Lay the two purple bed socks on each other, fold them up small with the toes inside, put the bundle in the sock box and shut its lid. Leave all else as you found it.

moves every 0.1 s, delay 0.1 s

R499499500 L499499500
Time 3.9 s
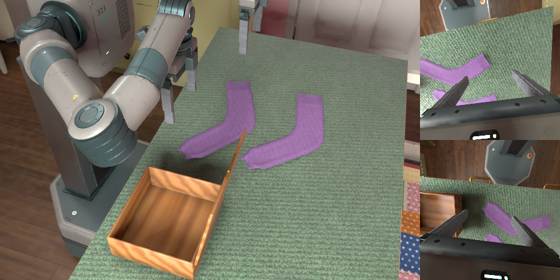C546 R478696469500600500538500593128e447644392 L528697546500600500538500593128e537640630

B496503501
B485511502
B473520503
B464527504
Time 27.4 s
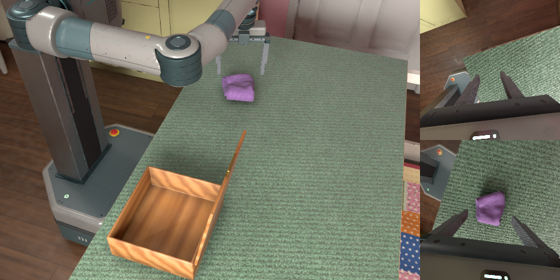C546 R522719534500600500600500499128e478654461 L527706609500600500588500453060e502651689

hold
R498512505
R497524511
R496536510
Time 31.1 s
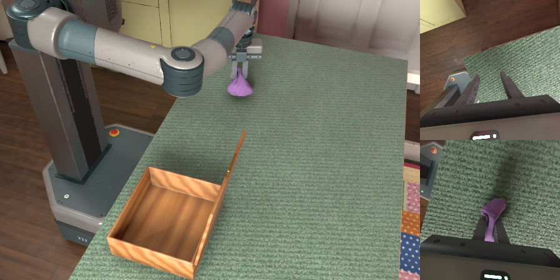C546 R521735538500600500600500499017e479663464 L528706609500600500588500453060e502651689

R498473500
hold
hold
hold
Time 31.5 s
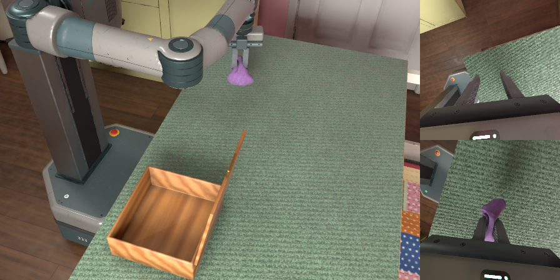C546 R521725538500600500600500499017e479657463 L527706609500600500588500453060e502651689

R499499499
R498496496
R493484482500495500500
R486470465500490500500
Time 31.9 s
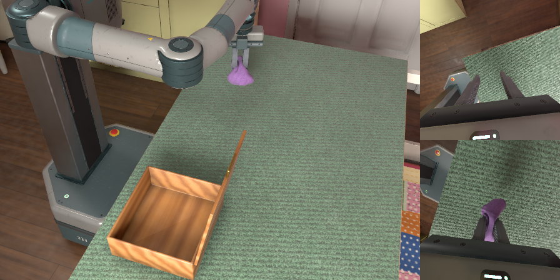C546 R521724537500600500600500500017e479657463 L527706609500600500588500453060e502651689

R480460449500486500500
R476459440500483501500
R474469434500481501500
R473482430499479501500
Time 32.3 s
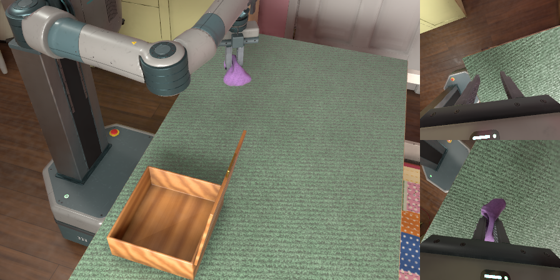C546 R514711519501600500598499518017e471650449 L527706609500600500588500453060e502651689

R471492427499478501500
R471496424499477501500
R470497422500477501500
R469497422500477501500e442503453
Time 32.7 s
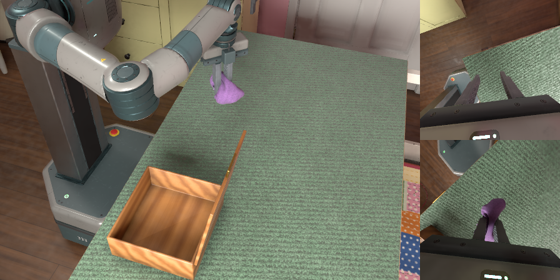C546 R504708492500600500590500544017e454649428 L527706609500600500588500453060e502651689

R469497422500477500500e437501456
R469497421499476500500
R470497421499476500500
R470497422499477501500
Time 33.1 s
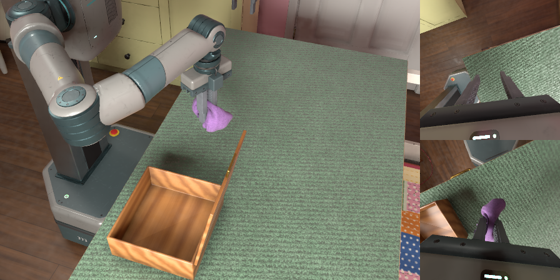C546 R493707463501600500573499568017e431650411 L527706609500600500588500453060e502652689

R470498423499478501500
R471499425499478500500e445503482
R472501427499480500500e449502486
R472503429499482500500
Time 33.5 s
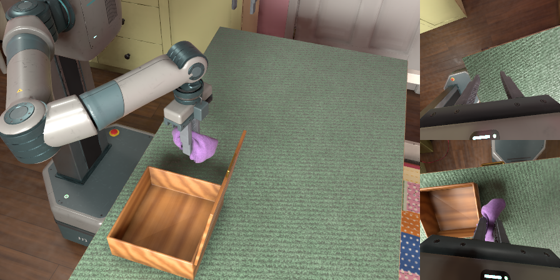C546 R483707435500600500552500585016e409652402 L527706609500600500588500453060e502652689

R473506433499484500500
R475508437499486500500
R479511447499491500500
R484513458499495500500
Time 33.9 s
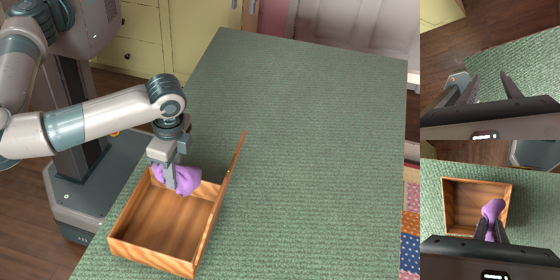C546 R474709411500600501536499593016e392654398 L527706609500600500588500453060e502652689

R490509475
hold
R499500498
hold
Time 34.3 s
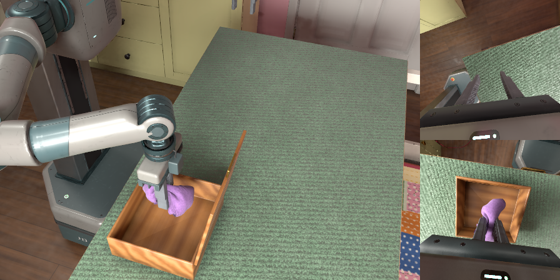C546 R471713402500600500533500594016e386656398 L527706609500600500588500453060e502652689

hold
R499499501
hold
R499499502
R499499502500499500500
hold
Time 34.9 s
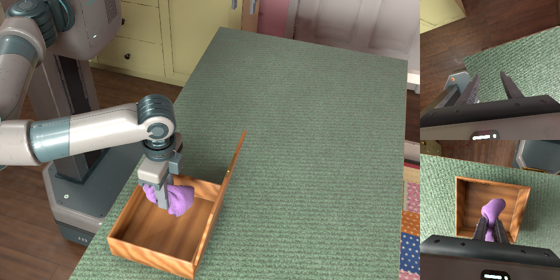C546 R471713403500600500533500594016e386656398 L527706609500600500588500453060e502652689

hold
hold
R500514501
R500530501
R499544501
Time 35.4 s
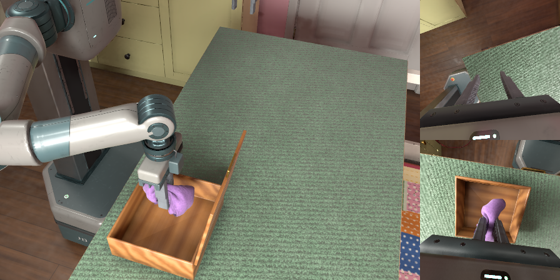C546 R471714403500600500533500594016e386656398 L527706609500600500588500453060e502652689

R499548501e499511500
R498544501
R499534501
R499522501
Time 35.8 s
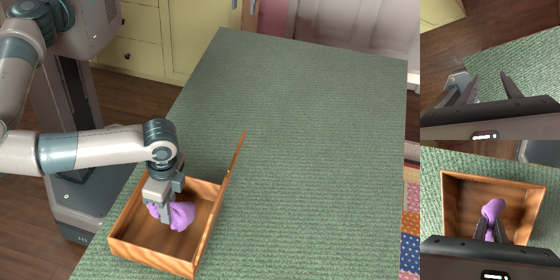C546 R471730403500600500533500594016e386660398 L527706609500600500588500453060e502652689

R499511501500500499540
R499503501500500500540
R499500501500500500540
R500500501500499500540
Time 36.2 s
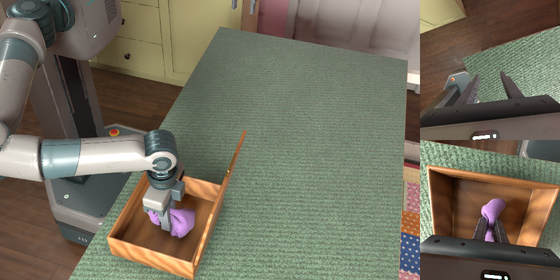C546 R471736403500600500533500594016e386662398 L527706609500600500588500453060e502652689

R499500500500499500540
R499500500500499500540
R499499500500500500540
R499498501500500500534
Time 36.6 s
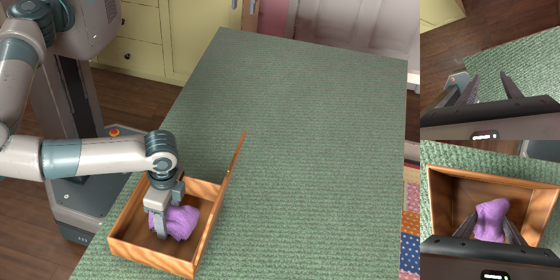C546 R471737403500600500533500595070e386662398 L527706609500600500588500453060e502652689

hold
hold
R500496500
R500480500
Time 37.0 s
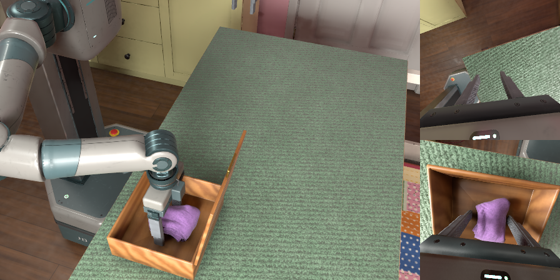C546 R471737403500600500533500595104e386662398 L527706609500600500588500453060e502652689

R500461500
R500444501499500499500
R501436500499500497500
R506432499497500492500
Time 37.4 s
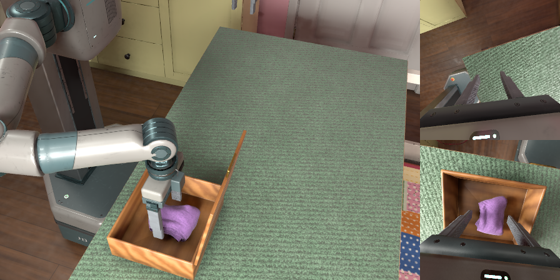C546 R471728403500600500533500595104e386659398 L527706609500600500588500453060e502652689

R512430496496500487493
R516429494494500482500e487483500
R520429493493500480495e489481501
R525430492493500480500e497482501
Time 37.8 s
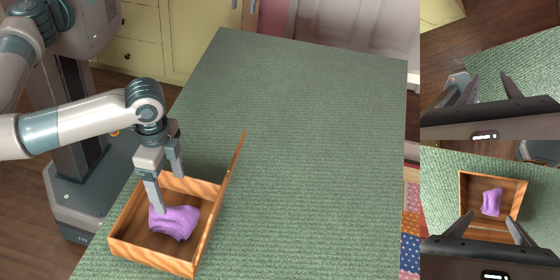C546 R475700402515599495533500595097e382653398 L527706609500600500588500453060e502652689

R530431490494500481495
R537431488494500482500
R540433486494500483496
R542436486494500484500
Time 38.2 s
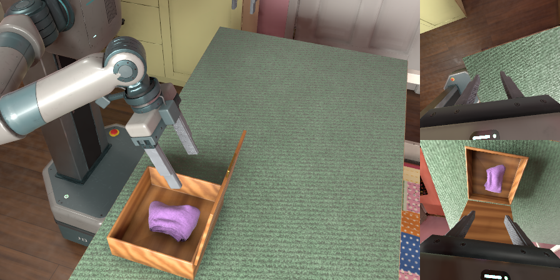C546 R484678399535593488533500595087e382647398 L527706609500600500588500453060e502652689

R540446487495500486495
R533472489496500490500
R525497491
R514508495
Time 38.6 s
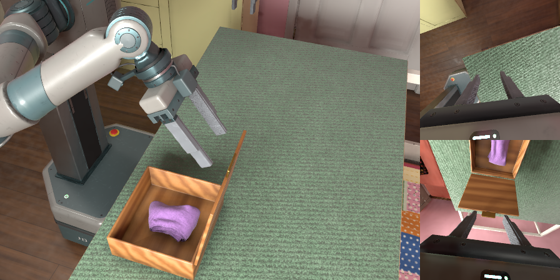C546 R500656393553583482532500595078e391642399 L527706609500600500588500453060e502652689

hold
R501501500
R499499501
hold
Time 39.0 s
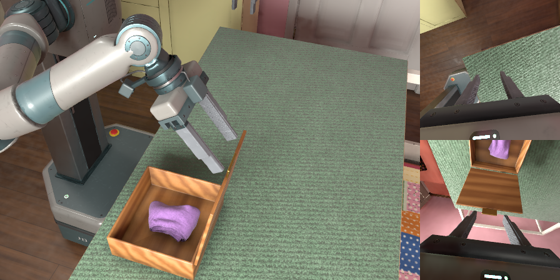C546 R504658391554582481532500595078e393643399 L527706609500600500588500453060e502652689

R500500501
R503504499
R506510497500501499495
R508514496
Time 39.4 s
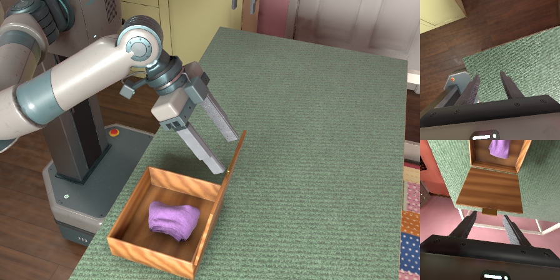C546 R504659391554582481533500595078e393644399 L527706609500600500588500453060e502652689

R509515496500501500495
R507511497
R504506498500500500474
hold
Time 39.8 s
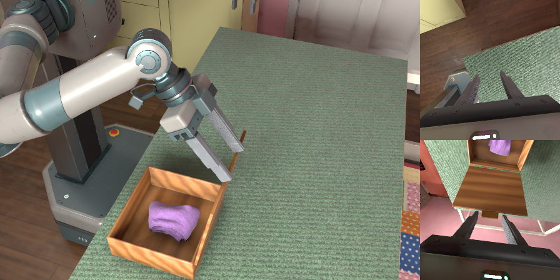C546 R508665390554582481534500594055e394645399 L527706609500600500588500453060e502652689

hold
hold
R498500502
R487499505500500500490
R472497511500500501500
